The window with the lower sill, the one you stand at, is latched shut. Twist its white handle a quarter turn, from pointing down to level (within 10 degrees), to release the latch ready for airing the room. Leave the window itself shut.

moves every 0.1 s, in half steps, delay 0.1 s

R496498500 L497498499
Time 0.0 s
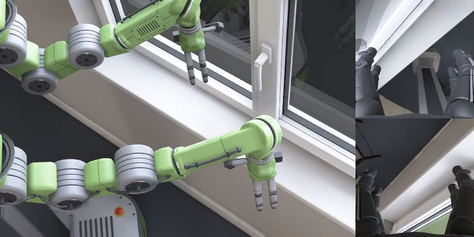C560 R507863403500600500487500599126t518426647i518574647m482574647r482426647e432817393 L466855497500600500513500401126t518574647i518426647m482426647r482574647e393818488

R498498501496498498500t500506500i500494500m500494500r500506500
R500496504493492493500t500512500i500489500m500489500r500511500
R504496510485486488500t500511500i500489500m500489500r500511500
R506496513479480482500t500509499i500489499m500489499r500511499
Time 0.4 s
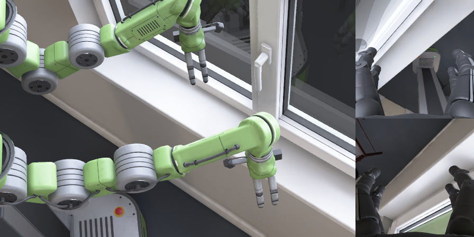C560 R509863404505600494481506598111t518437647i518564647m482564647r482436647e431818395 L466855497500600500513500401126t518574647i518426647m482426647r482574647e393818488

R508494516473474477500t500506500i500489500m500489500r500511500
R511492517467472474500t500505500i500489500m500489500r500511500
R513492520463468471500t500506500i500488500m500488500r500512500
R511492521461464468500t500507500i500489500m500489500r500511500
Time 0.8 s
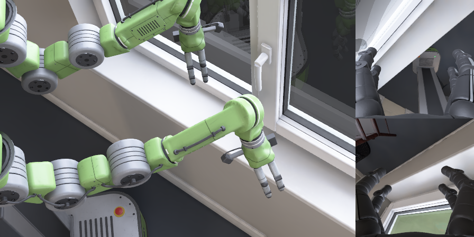C560 R513861408530591473463538585088t518445647i518549647m482549647r482451647e424826402 L466855497500600500513500401126t518574647i518426647m482426647r482574647e393818488

R509492522459464469500t500508500i500489500m500489500r500511500
R508490521459464469500t500508500i500488500m500488500r500512500
R506488520459464469500t500508500i500495500m500495500r500505500
R503490519459464469500t500509500i500495500m500495500r500505500
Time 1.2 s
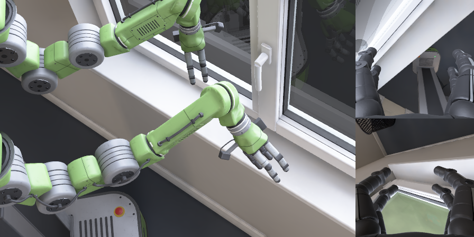C560 R515859412555574461456566561069t518454647i518538647m482538647r482462647e413838407 L466855497500600500513500401126t518574647i518426647m482426647r482574647e393818488

R503490519457464470500t500509500i500497500m500497500r500503500
R503488519457464470500t500501500i500499500m500499500r500501500
R500486519457464470500t500507499i500486498m500486498r500514498
R499486517457464470500t500503500i500498500m500498500r500502500
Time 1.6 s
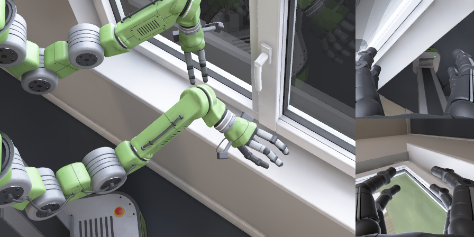C560 R517855417579546460461589524059t518460647i518535647m482535647r482465647e402850407 L466855497500600500513500401126t518574647i518426647m482426647r482574647e394818488

R498486515457464470500t500506499i500493499m500493499r500507499
R494484516457464470500t500501501i500505501m500505501r500495501
R491484515456464471500t500501500
R491482515456464471500
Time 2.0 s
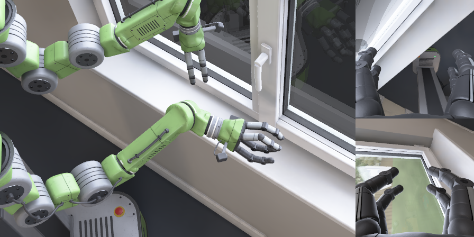C560 R517851421595516474479597485052t518465647i518533647m482533647r482467647e391860401 L466855497500600500513500401126t518574647i518426647m482426647r482574647e394818488

R489480516457464473500i500502500m500502500r500498500
R486480516457464473500
R482478513457464473500
R479478516455462474500
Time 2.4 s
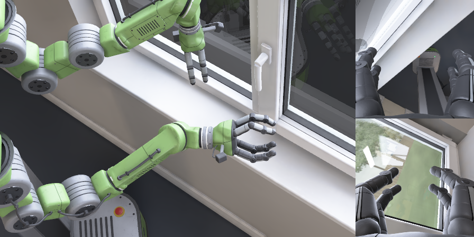C560 R514846426600492499506588452053t518465646i518535647m482535647r482465647e382865394 L466855497500600500513500401126t518574647i518426647m482426647r482574647e394818488

R477474517455462474500
R477472517455464474500
R477470519453464475500
R475466521454464477500
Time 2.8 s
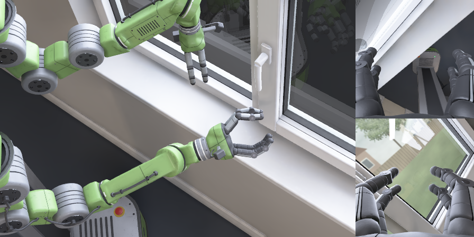C560 R508839432591479535540559430054t518465646i518535647m482535647r482465647e377859389 L466855497500600500513500401126t518574647i518426647m482426647r482574647e394818488

R472466523454464477500
R472466523453464478500e511458488
R474468523454466479500e518482491
R476472522456468483500e525490494
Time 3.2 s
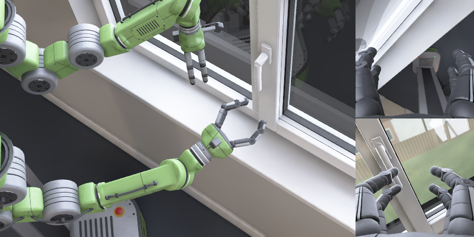C560 R503833438578481560563529428054t518465646i518535647m482535647r482465647e378848387 L466855497500600500513500401126t518574647i518426647m482426647r482574647e394818488

R480474520461472487500e528496496 Le503498501
R483474518466476488500
R484478515472482489500
R486482511480486491500
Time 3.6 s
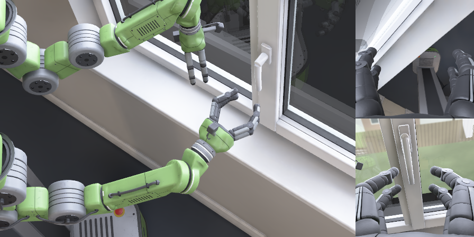C560 R499828443564492576577505436054t518465646i518535647m482535647r482465647e383846386 L466855497500600500513500401126t518574647i518426647m482426647r482574647e394818488

R490490506488492496500
hold
hold
hold
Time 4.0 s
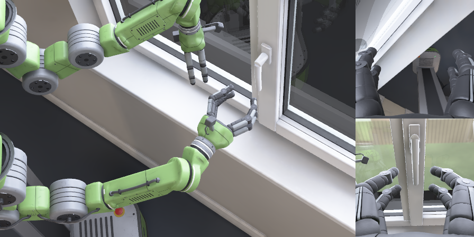C560 R498827444561495579579500439054t518465646i518535647m482535647r482465647e384845386 L466855497500600500513500401126t518574647i518426647m482426647r482574647e394818488

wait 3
R496496500
hold
hold
Ri500499500m500499500r500501500
R505502508497498502500t500505500i500495500m500495500r500505500
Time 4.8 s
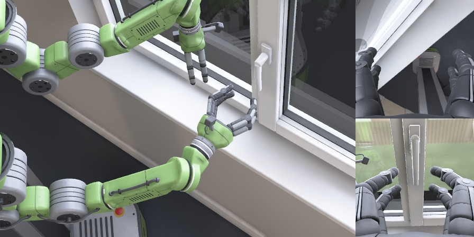C560 R498827444561495579579500439054t518465646i518535647m482535647r482465647e384845386 L466855497500600500513500401126t518574647i518426647m482426647r482574647e394818488

R515504519495498503500
R523506528492500505500t500505500i500495500m500495500r500505500
R525508532490500506500t500505500i500495500m500495500r500505500
R523504533491500508500t500505500i500494500m500494500r500505500
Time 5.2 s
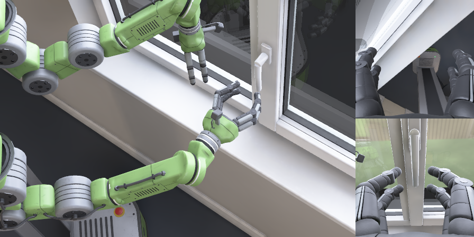C560 R502829449560502580580500440042t518471646i518529647m482529647r482471647e389842388 L466855497500600500513500401126t518574647i518426647m482426647r482574647e394818488

R521504529491500508500t500505500i500494500m500494500r500506500
R515502524493500504500t500505500i500494500m500494500r500506500
R510500515497500502500t500505500i500494500m500494500r500506500
R505500508498500501500t500505500i500494500m500494500r500506500
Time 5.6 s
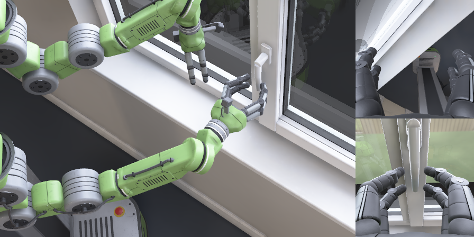C560 R507830455560508580580500440029t518477646i518522647m482522647r482477647e394839390 L466855497500600500513500401126t518574647i518426647m482426647r482574647e393818488

R502498506t500505500i500494500m500494500r500506500
Rt500505500i500494500m500494500r500506500
Rt500505500i500494500m500494500r500506500
R499498498t500505500i500494500m500494500r500506500
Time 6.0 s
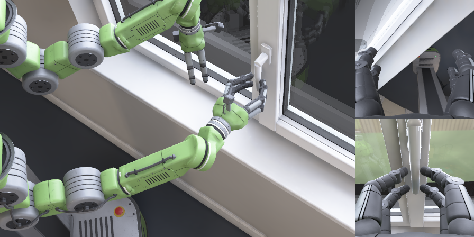C560 R507830456560508580580500440016t518484646i518516647m482516647r482484647e395839391 L466855497500600500513500401126t518574647i518426647m482426647r482574647e393818488

R500498500t500504500i500494500m500494500r500506500
R499500503t500505500i500500499m500494499r500506499
Rt500499500m500497499r500501499
R500498504t500506498i500489496m500491496r500509496
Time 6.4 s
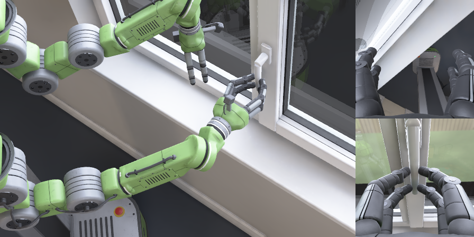C560 R507830456560508580580500440012t518486647i518515647m482512647r482488647e395839391 L466855497500600500513500401126t518574647i518426647m482426647r482574647e394818488

Ri500487496
R502500503499500498500t500506498
R503500501497500495500i500490496
R508498497492500491500t500507497i500491497m500494498
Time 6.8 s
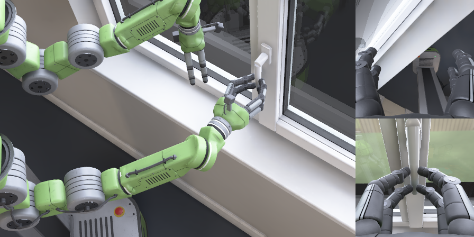C560 R508830455560508580580498440010t518486647i518512647m482509646r482489646e396839391 L466855497500600500513500401126t518574647i518426647m482426647r482574647e394818488

R513498494489500486500r500509497
R523496488484500479500
R531494482480502472500i500491497m500499500r500513496
R538490478478502469500t500508497m500498499r500515495 L503502498
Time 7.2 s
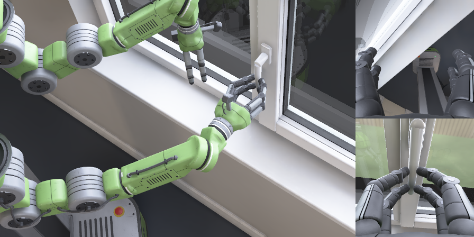C560 R509829454560509579579480442009t518484647i518509646m482504644r482480648e398840390 L465854498500600500513500401126t518574647i518426647m482426647r482574647e394818488

R543488475478504469500
R544484477480504468500
R541482479480504468500
R536478482480504468500
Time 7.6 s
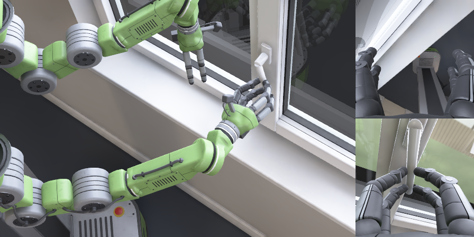C560 R514827450562509578573455448008t519481648i518506645m482503643r482479648e402840390 L465854497500600500513500401126t518574647i518426647m482426647r482574647e394818488

R533476484480504468500
R531472485479504466500
R531470485479504466500
R529468486480504468500
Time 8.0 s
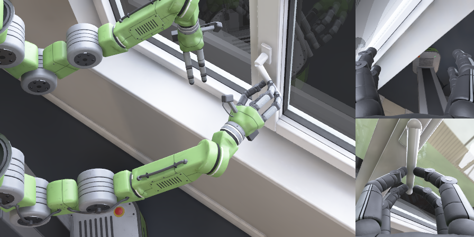C560 R518824447563508577560432458008t519481648i518505645m482503643r482479648e405840389 L465854497500600500513500401126t518574647i518426647m482426647r482574647e394818488

R526466488481504467500
R524464489480504465500
R522460491480502465500
R521458492480502465500
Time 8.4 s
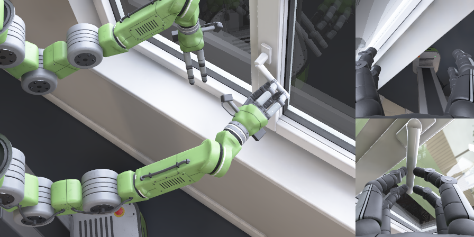C560 R521820445565507576544415471008t519481648i518505644m482503643r482479648e408840389 L465854497500600500513500401126t518574647i518426647m482426647r482574647e394818488

R519456493480504465500 L502500499
R516456495480504465500
R513454499480502465500
R512452500480502465500
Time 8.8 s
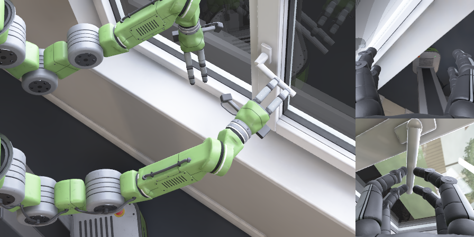C560 R522816444566506575524404486008t519481648i518505644m482503643r482479648e409840389 L466855497500600500513500401126t518574647i518426647m482426647r482574647e394818488

R510450501482502464500
R507452503482500464500
R503454505484500467500
R502456506487502473500
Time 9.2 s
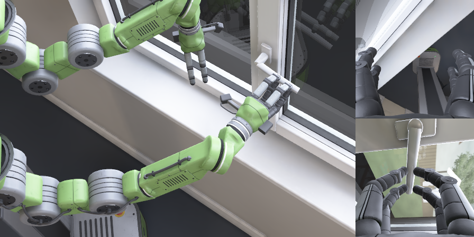C560 R523811443567503575504400501008t519482648i518506645m482503643r482479648e411840389 L466855497500600500513500401126t518574647i518426647m482426647r482574647e394818488

R502458506489502476500
R502464506
hold
R502470506502500492500
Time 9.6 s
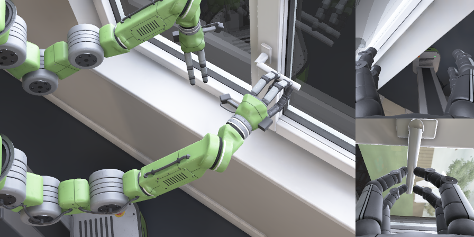C560 R523809443567503574497400507008t519482648i518506645m482503643r482479648e411840389 L466855497500600500513500401126t518574647i518426647m482426647r482574647e393818488

hold
R502474506503500493500t500508498i500498499r500515497
R502486506510500501500t500503499i500499500r500505499
R503500505515500509500t500499500i500501500m500501500r500499500
R502506506513500509500t500499500i500502500m500502500r500498500
R502508506508500505500t500498500i500502500m500503500r500496500
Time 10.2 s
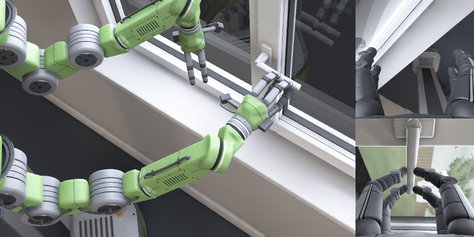C560 R523810443567501574502400500010t519481648i518506645m482503643r482480648e411840389 L466854497500600500513500401126t518574647i518426647m482426647r482574647e393818488

Rt500498500i500503500m500503500r500496500
R498504501t500495499i500508500m500509501r500494499 L498500501
R493502497t500491499i500518501m500521502r500492499
R487500491t500487499i500526501m500530502r500489499
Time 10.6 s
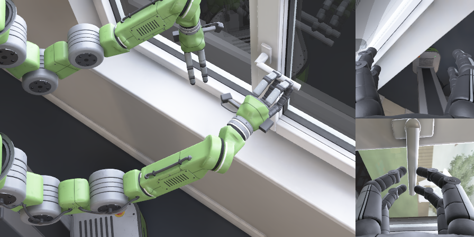C560 R523811444567501574503400498020t519477647i518513645m482509644r482474648e410841389 L466855497500600500513500401126t518574647i518426647m482426647r482574647e394818488

R475496476t500485500i500525501m500526502r500486499
R461496461500500500500t500484499i500520500m500521501r500484499
R450496447t500490500i500511501r500490500
R443498439t499496500r500496500
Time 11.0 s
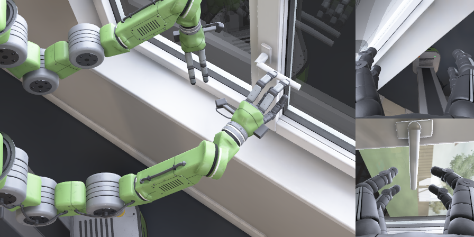C560 R518811438567501574503400498065t519459647i518540646m482539646r482459647e404844386 L466855497500600500513500401126t518574647i518426647m482426647r482574647e393818488

R443498439
R448498443
R457498454
R468498468
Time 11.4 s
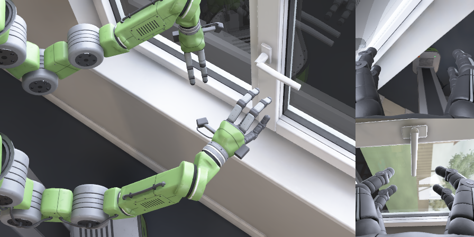C560 R506811425567501574503400498070t518457647i518543647m482543646r482457647e396848381 L466855497500600500513500401126t518574647i518426647m482426647r482574647e394818488

R480498480
R488500489
R492498495
hold
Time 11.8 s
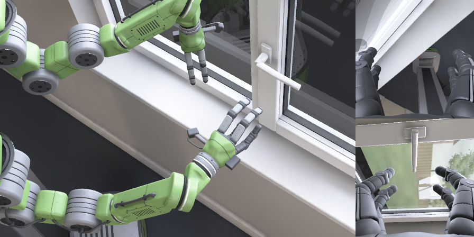C560 R503811421567501574503400498070t518457647i518543647m482543646r482457647e394849380 L466855497500600500513500401126t518574647i518426647m482426647r482574647e394818488

hold
R497498499
hold
hold
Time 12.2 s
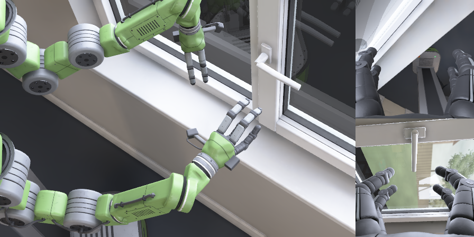C560 R503811421567501574503400498070t518457647i518543647m482543646r482457647e394849380 L466855497500600500513500401126t518574647i518426647m482426647r482574647e394818488

hold
hold
hold
hold
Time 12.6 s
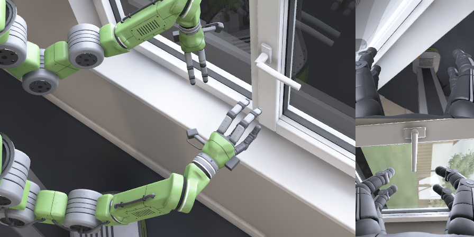C560 R503811421567501574503400498070t518457647i518543647m482543646r482457647e394849380 L466855497500600500513500401126t518574647i518426647m482426647r482574647e394818488

done
